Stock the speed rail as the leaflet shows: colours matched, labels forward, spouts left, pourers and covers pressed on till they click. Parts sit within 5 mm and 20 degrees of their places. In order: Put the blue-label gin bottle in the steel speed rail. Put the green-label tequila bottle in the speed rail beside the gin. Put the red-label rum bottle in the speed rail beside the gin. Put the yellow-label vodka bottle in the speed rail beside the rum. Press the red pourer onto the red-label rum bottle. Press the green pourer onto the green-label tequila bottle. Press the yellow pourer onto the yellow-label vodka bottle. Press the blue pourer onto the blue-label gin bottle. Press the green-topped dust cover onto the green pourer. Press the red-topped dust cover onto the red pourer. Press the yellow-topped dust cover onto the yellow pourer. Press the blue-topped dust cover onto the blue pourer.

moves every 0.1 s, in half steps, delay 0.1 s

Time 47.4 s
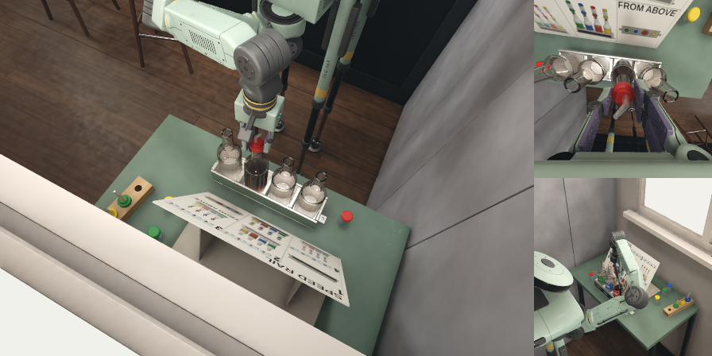C564 R504653345500600499406500535034e450620411

hold
R500512500
R500504500501500498512
R500502500
hold
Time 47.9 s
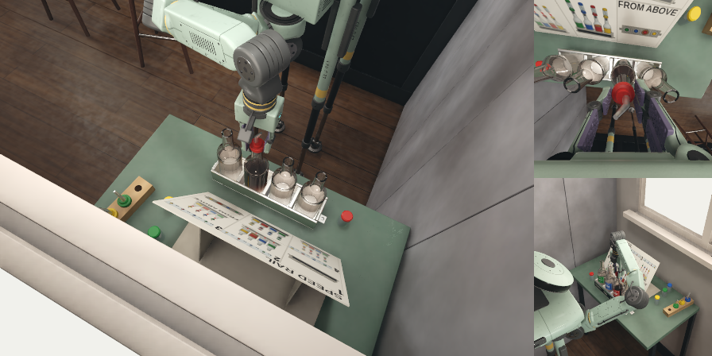C564 R504653345500600500406500535038e450620412

hold
R500494500500500500508
R500476500
R499456497
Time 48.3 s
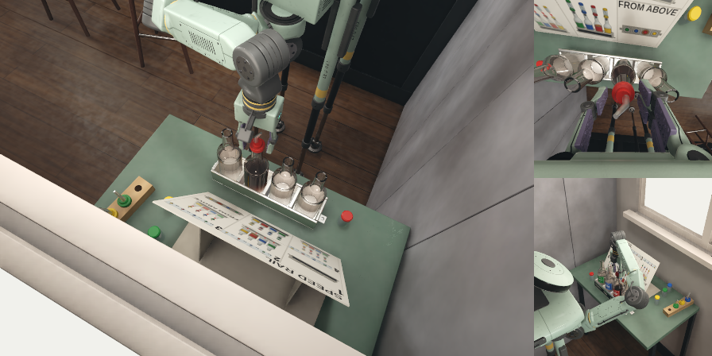C564 R504652345500600500406500535053e450620412

R492450483497504501500
R480456465497508503500
R459472450494512504500
R438490443492516503500
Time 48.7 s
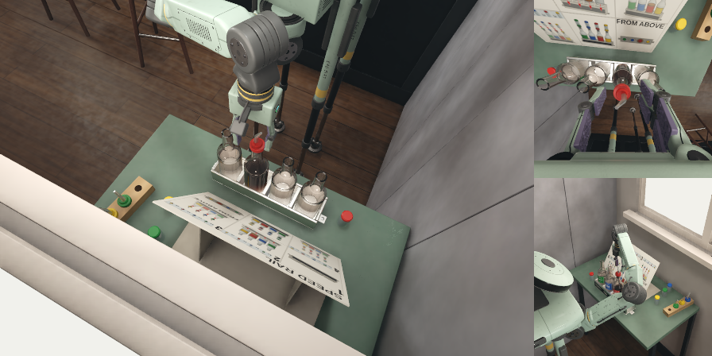C564 R501642340499600498408500539054e454616410

R415510450495518502500
R395526461497518501500
R384538476500514500500
R378544489502512501500
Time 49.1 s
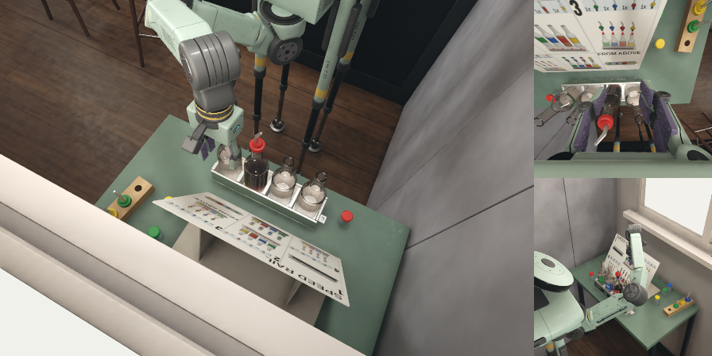C564 R482645330498600496413500550054e453618410

R375546497503512499500
R381544499503508499500
R380546501503506499500
R378548500503506499500
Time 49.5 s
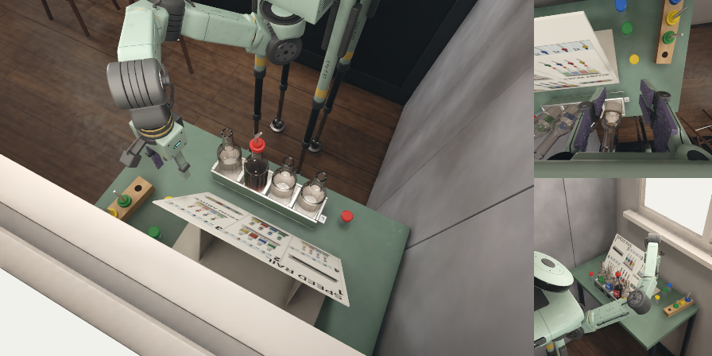C564 R455654329499600499417500556054e447625413

R381550499
R382556497502500501500
R387564495
R398572493500498500500
